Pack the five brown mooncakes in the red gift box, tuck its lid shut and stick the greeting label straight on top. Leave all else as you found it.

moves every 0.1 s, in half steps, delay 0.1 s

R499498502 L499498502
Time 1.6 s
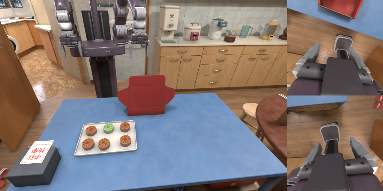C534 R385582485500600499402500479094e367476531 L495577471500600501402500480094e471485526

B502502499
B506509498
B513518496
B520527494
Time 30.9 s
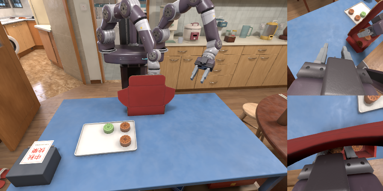C534 R516619421502596472400500491052e482511468 L573594424452567443423500564046e572497484

R505516494
R510538487
R510556487
R505564491
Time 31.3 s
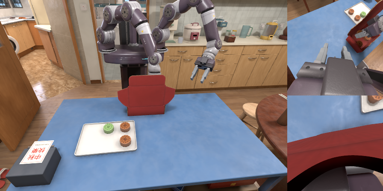C534 R518626418502596473400500491052e485517465 L573594424452567443423499564046e572497484

R500560497
R499550502
R498542503
R498536503498500499506
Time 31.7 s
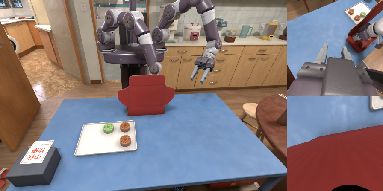C534 R519638418502596473400500491052e488527462 L573594425452567443423500564046e572497484

R498520503
hold
R499498502
R499494502
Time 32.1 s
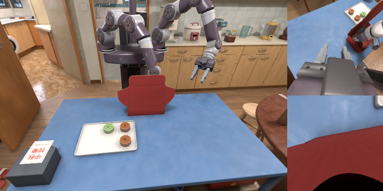C534 R519641418503596472400500491058e488529462 L573594424452567443423499564046e572497484

R497470500
R496440502
R487412507
R472402513503498500500
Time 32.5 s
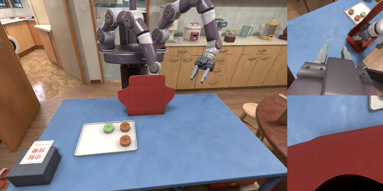C534 R518630418503596472400500490058e485520464 L573594424452567443423499564046e572497484

R439420513504496501500
R409448510509496502504
R390474508510496503500
R384486506510496503500
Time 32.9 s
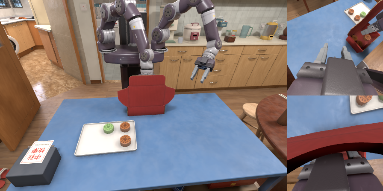C534 R501618420503597477401500487062e474506465 L573594425452567443423499564046e572497483

R383490507510494503500
R380490507512494501505
R383492507510494503500
R381492506510494503500
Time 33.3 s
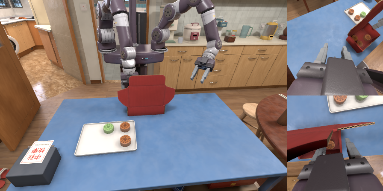C534 R477616421503599484401500483067e460499462 L573594425452567443423499564046e572497484

R382492499509494502500
R385492488507494501500
R397496463503494502500
R418498433497494500500
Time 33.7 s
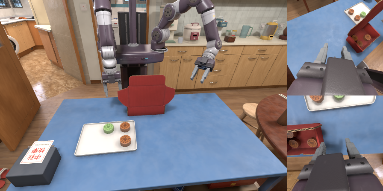C534 R454615418503599489402501478067e446498459 L573594425452567443423500564046e572497484

R454502406491492498500
R493506393487492497500
R524504389486494499500
R545500393488494499500
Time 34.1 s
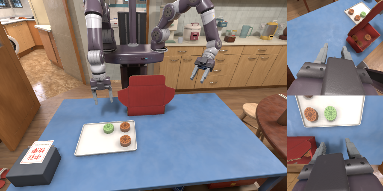C534 R451616397506598482404501473067e443505450 L573594424452567443423500564046e572497484

R561496403491494498500
R570494410491494498500
R578494414493494499500
R583498417494494498500
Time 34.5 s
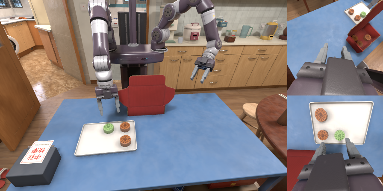C534 R465615377507597478405500469067e450516443 L573594425452567443423500564046e572497484

R580512418492494497500
R570526420488492496500
R547542437485492493500
R521550458483496492500
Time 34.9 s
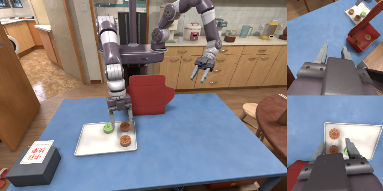C534 R480620361510596473407500464067e457533436 L573594424452567443423499564046e572497484

R504534478488498496500
hold
hold
R499500502498500499500
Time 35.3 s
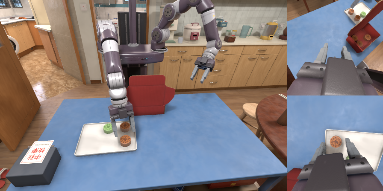C534 R481624358512594468407500463067e457537436 L573594425452567443423500564046e572497484

R499500502
hold
R498500503
R498518503
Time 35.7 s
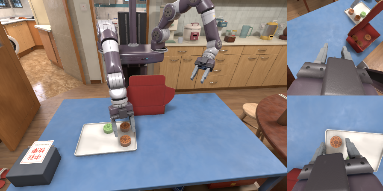C534 R481625358513594468407500463067e457537436 L573594424452567443423499564046e572497484

R498538503
R499548504
R499550504
R498544503
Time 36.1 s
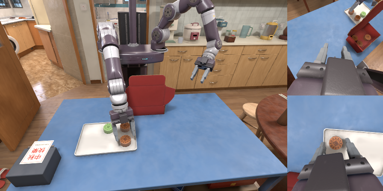C534 R481634358513594468407500463067e458545435 L573594424452567443423499564046e572497484

R498538503
R498522503
hold
hold
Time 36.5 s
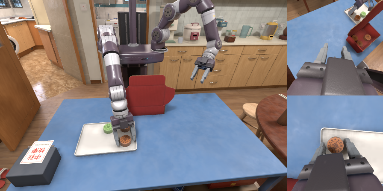C534 R481640359513594468407500463067e458549434 L573594424452567443423499564046e572497484

R498498503500500500497
hold
hold
R499498502500500500497
hold
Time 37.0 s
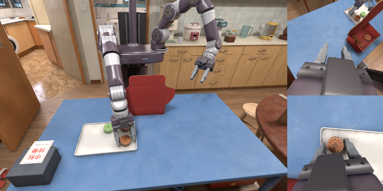C534 R481640359513594468407500463061e458550434 L573594424452567443423499564046e572497484

R499498502500500500497
hold
R498496503500500500497
hold
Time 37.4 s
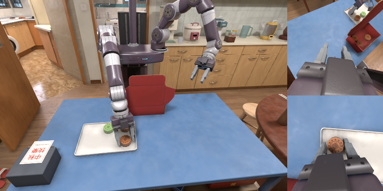C534 R481640359512594468407500463055e458550434 L573594424452567443423499564046e572497484

R498498503500500500497
hold
R499500502500500500497
hold
